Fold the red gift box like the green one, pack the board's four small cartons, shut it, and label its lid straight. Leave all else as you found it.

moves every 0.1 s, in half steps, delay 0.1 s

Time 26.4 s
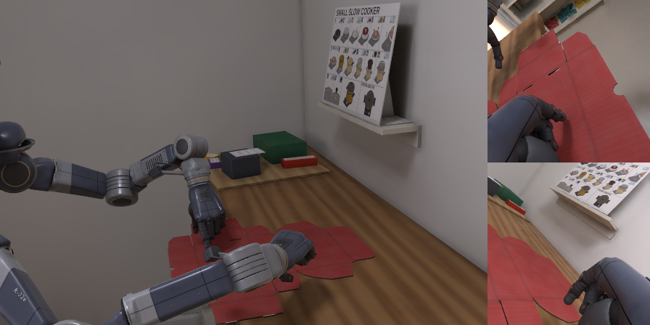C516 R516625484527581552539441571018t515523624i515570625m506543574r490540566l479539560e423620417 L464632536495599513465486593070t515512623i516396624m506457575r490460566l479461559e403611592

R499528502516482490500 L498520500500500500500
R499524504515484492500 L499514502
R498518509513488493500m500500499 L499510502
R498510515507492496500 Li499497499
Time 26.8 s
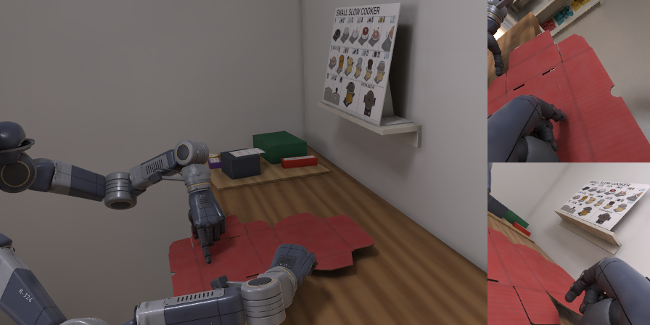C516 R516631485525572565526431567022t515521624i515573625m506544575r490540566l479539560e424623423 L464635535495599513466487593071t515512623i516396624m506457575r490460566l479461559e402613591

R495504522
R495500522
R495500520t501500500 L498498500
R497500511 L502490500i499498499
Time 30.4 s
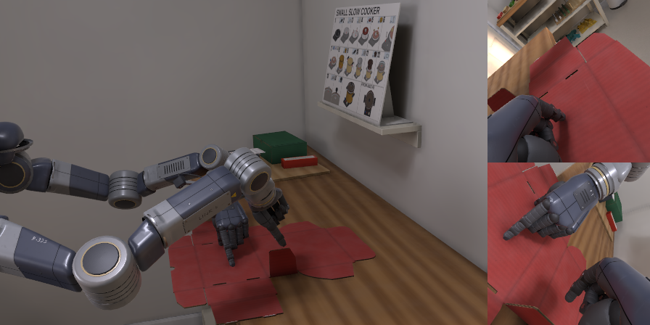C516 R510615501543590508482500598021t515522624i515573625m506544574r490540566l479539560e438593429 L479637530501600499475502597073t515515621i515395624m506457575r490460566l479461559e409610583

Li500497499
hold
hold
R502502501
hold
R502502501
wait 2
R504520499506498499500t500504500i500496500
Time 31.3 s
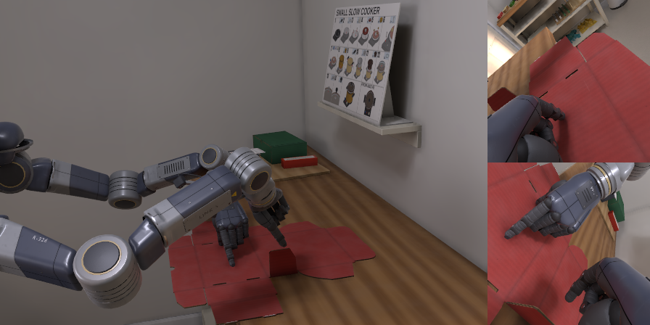C516 R510615501543590507483500598021t515522624i515573625m506544574r490540566l479539560e438593429 L479637530501600499475502597073t515514621i515394624m506457575r490460566l479461559e408610583

R507538496510498499500
R509544494510498499500i500496500 Lt501502499i501497499
R509542496510498498500t500503500i500496500
R506530499i500496500
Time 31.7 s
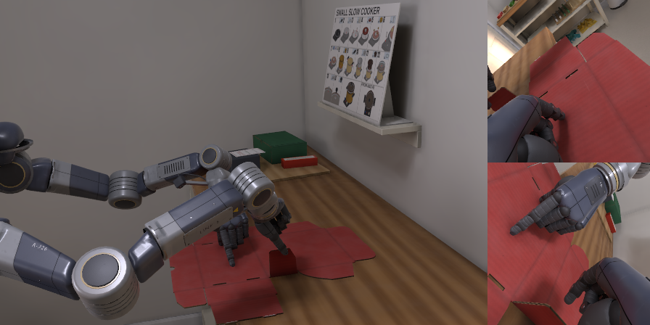C516 R511621501544589513481495598016t515525624i515569625m506544574r490540566l479539560e437599428 L479637530501600499475502597073t515514621i515394624m506457575r490460566l479461559e408610583

R502518500t500502500i500496500
R502508501498500499500t500503500i500495500
R502502501496500499500i500495500
R501500504496500499500t500503500i500495500
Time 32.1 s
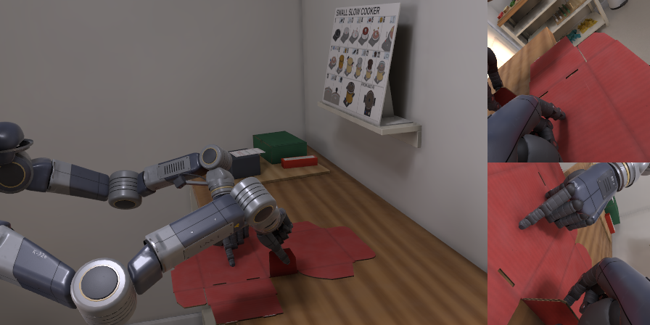C516 R512626501545588515481494598010t515529624i515564625m506544574r490540566l479539560e436602428 L479637530501600499475502597073t515513621i516394624m506457575r490460566l479461559e408610583

R501500504496500499500t500503500i501495500 Li500498499
R501500504496500499500i501495500 Lt500503500
R500502502496500499500t500503500i501495500
R500502502496500499500t500503500i500495500e504488499 Lt500502499
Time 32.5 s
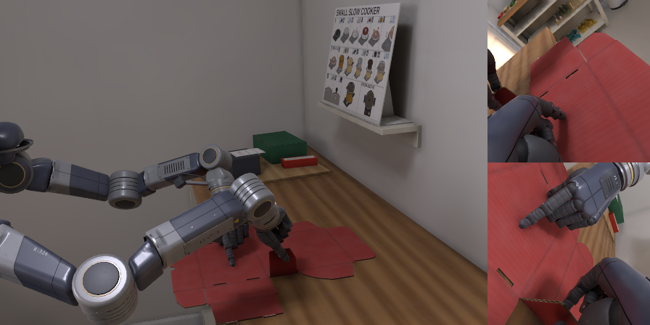C516 R512625501546588512481497598004t515531624i516558626m506544574r490540566l479539560e437601428 L479637530501600499475502597073t515514621i516394623m506457575r490460566l479461559e408610583

R499502502496500499500t500503500i500495500
R489496499t500503501i501495500
R479492497500500498500t500503500
R474492494501500496500t500505500i500498499 Li499499500
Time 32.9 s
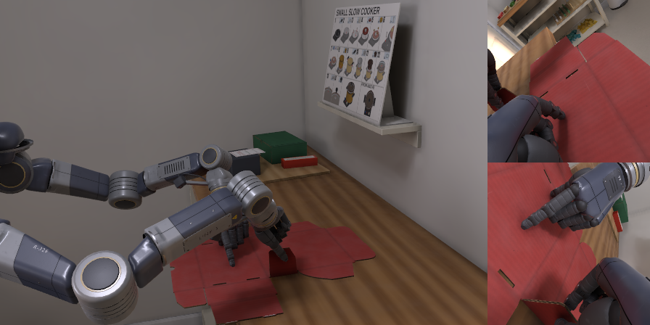C516 R510625501546588510481499598000t515534624i516553626m506544574r490540566l479539560e437599427 L479637530501600498475502597073t515514621i516394623m506457575r490460566l479461559e408610583

R474496494501500496500t500502499i500498499 Lt499502500
R474498494t502513495i502488495m500500499r500500499l500500498
R472500495500500498500t504525490i504478490m500500497r500500497
R472504497499502496500t505533485i505473485l501500497
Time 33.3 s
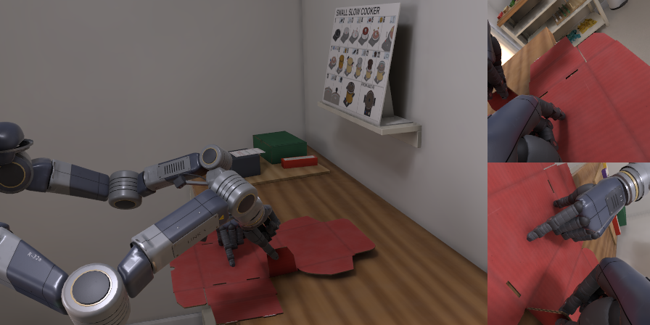C516 R505623500549587510481500598000t514535625i517548625m506544574r490540566l479539560e434602422 L479637530501600499475502597073t515514621i515394624m506457575r490460566l479461559e408610583

R470506497499504496500m500500497r500500497
R467510500495508497500t506534485i506472484m500500497r500500497l501501497
R468512504493514496500t506532486i506470483m500500497
R469516510493522496500m500500497r500500497l500500498e494496485 Li500499499
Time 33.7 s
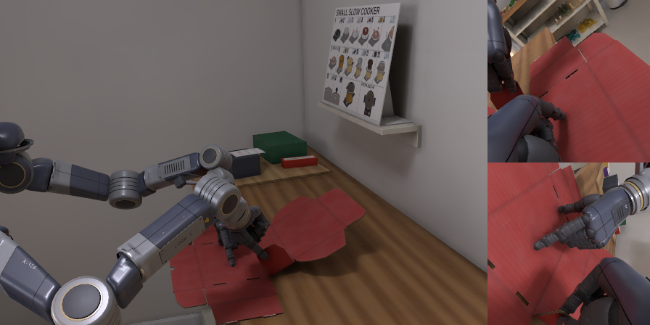C516 R499624500553584507485501599000t513538624i517549625m506544570r490540562l479539556e431605417 L479637530501600499475501597074t515514621i515394624m506457575r490460566l479461559e409610583

R472522511495528497500i507469482m500500497l500500498
R474524511500532498500t508530486m500500497r500501497l500500498
R476528512504532499500
R484528510506526500500m500500497r500501498l500501498 Lt500501499i500501500
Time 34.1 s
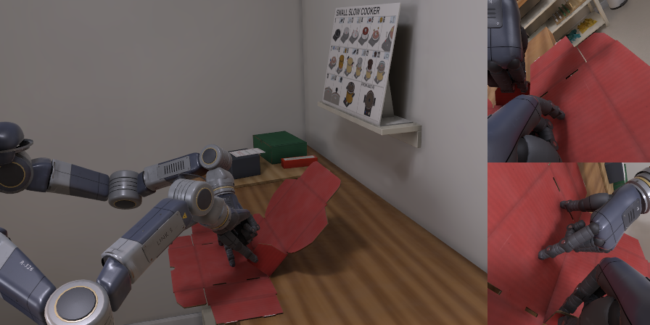C516 R494626501557582494505504600000t512539624i517550625m506544566r490540559l479540553e430605415 L479637530501600499475501597074t515514621i515394623m506457575r490460566l479461559e409610583

R487530507506518500500 Li500503501
R493532504 Li500505502
R498532500t510530486m500501499r499501499l500501499 Li501507503
R504534499 Li501509503
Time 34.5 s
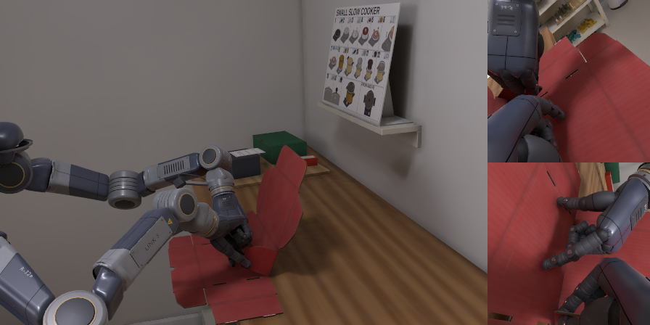C516 R491630502558581490518499598000t512539624i517549625m506544563r490541557l478541552e428610415 L479637530501600498475502597074t514514621i515394623m506457575r490460566l479461559e409610583

R506536499 Li501510503
Ri507470483r500501499 Li502511503
R511520495 Lt501501500i502512503
Li502514504
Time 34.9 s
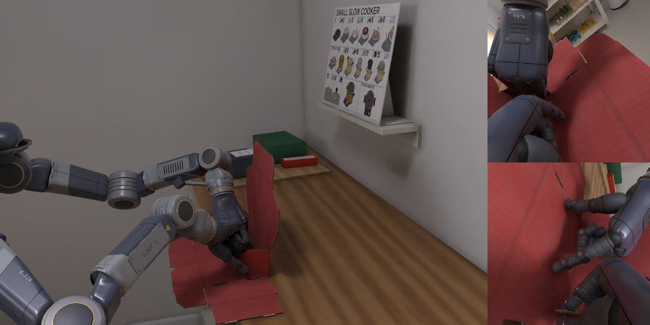C516 R490633503558581490518499598000t514538624i517549625m506545562r490542556l478542551e427612415 L479637529502600498475502597074t514515620i514395623m506457575r490460566l479461559e408611583

Lt502501500
hold
Li503513503
hold
hold
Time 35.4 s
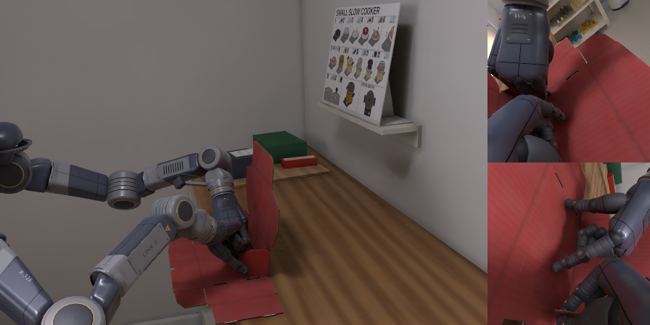C516 R490633503558581490518499598000t514538624i517549625m506545562r490543556l478542551e427612415 L479637529502600498475503597074t514516620i515396624m506457575r490460566l479461559e408611583

hold
Lt502500500
hold
Rt509531485
hold
hold
Li503513504
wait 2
Lt502501500i503513503
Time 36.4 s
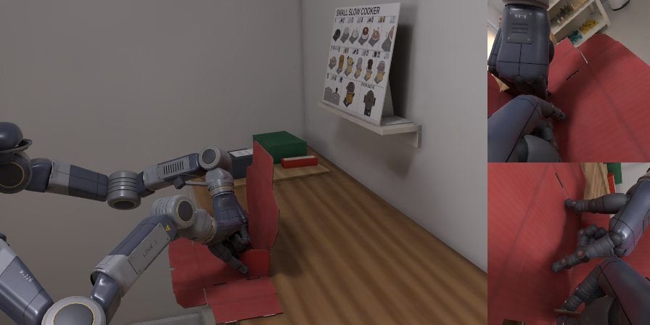C516 R490633503558581490518499598000t514538624i517549625m506545562r490543556l478542551e427612415 L479637529502600498474503597074t515515620i515396624m506457575r490460566l479461559e408611583

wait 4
Rt510531485i506471484
hold
hold
hold
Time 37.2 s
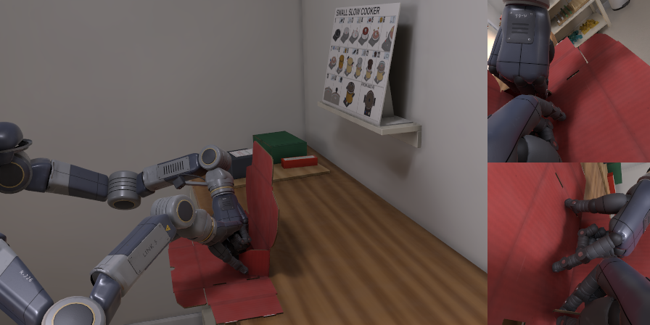C516 R490633503558581490518499598000t514538624i517549625m506545562r490543556l478542551e427612415 L479637529502600497474503597074t515515620i515396624m506457575r490460566l479461559e408611583

hold
hold
hold
hold
hold
hold
hold
hold
Lt503500500
hold
Rt511531484
hold
hold
hold
hold
Lt502501500
hold
hold
hold
hold
hold
Li502513503
hold
hold
hold
hold
Lt501500500
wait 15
Rt512532484i506472484
hold
hold
hold
hold
hold
hold
hold
hold
Lt502501500
hold
hold
hold
R509524496
R507528496
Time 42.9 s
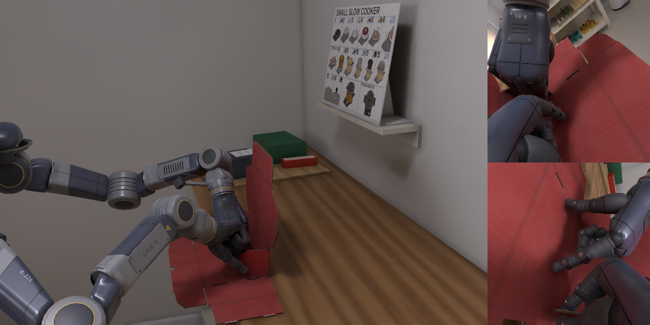C516 R490633503558581490518499598000t515538624i517549625m506545562r490543556l478542551e427612415 L479637529502600497474503597074t515515620i515396624m506457575r490460566l479461559e408611583

R507532496
R508530498
R508528498t503531485i506470482
hold
hold
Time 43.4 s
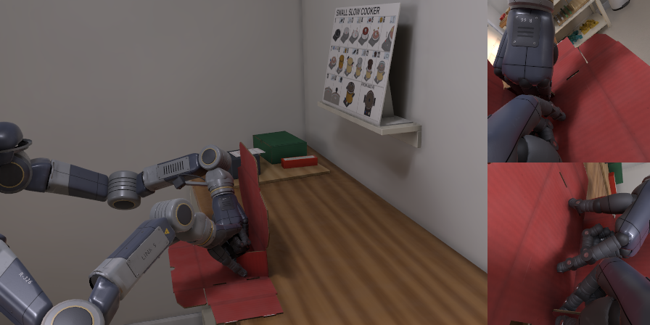C516 R489635503558581490518499598000t514538624i517549625m506546560r490543556l478542551e426613415 L479637529502600497474503597074t515515620i515396624m506457575r490460566l479461559e408611583

hold
hold
hold
hold
hold
hold
hold
hold
hold
hold
hold
hold
hold
hold
hold
hold
hold
Li503513503
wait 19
L498504509
L496472509509498504500
R507528496 L497444511501484498500t501500501i502511503e497480521
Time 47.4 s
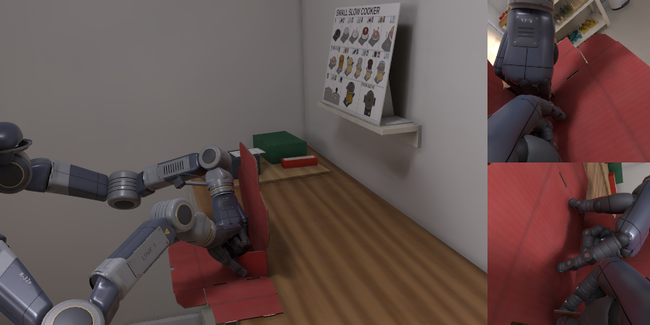C516 R489635503558581490518499598000t514538624i517549625m506546560r490543556l478542551e426613415 L479636530501600499474501597073t516515620i516398624m506457575r490460566l479461559e409610583

R507528496 L496426516492470492500t499497503i499495500
L492426527484452486500i498488498
L491430531479436481500i498489497
L490430534476430477500t499499500
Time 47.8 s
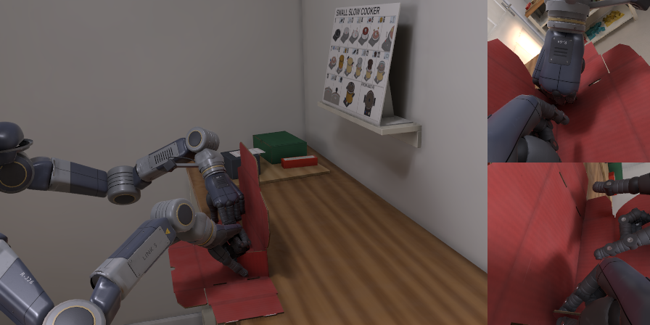C516 R489635503558581490518499598000t513537624i517548625m506546560r490543556l478542551e426613415 L478622533507600494454508588069t516513623i517401626m506457575r490460566l479461559e405610590

L491430531475430475500i499497499
L491432529476432477500
L497436528476436479500
L522458523484456486500e499500502
